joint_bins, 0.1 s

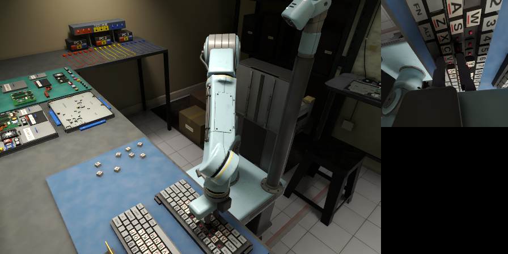R joints -15 9 29 123 -22 57 -57, 333 239 904, 0 -1 -100, 100 -1 0, 20. Torso joints 376. Camera 672 555 1508, -52 -65 -56, -78 62 1

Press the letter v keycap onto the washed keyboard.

128 128 128 126 128 130 127 70 128
